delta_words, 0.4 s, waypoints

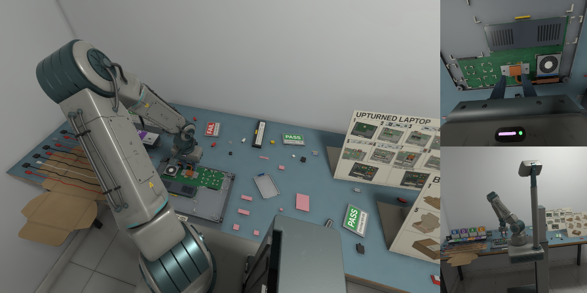R -126 698 499, 0 100 1, -96 0 28, 33. Base. Head -74 49. Camera 770, 0 75 66, 100 0 0

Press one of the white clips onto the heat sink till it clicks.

R right 70 up 86 away 18 tipaway 4 cw 14 tipright 2 B500500500
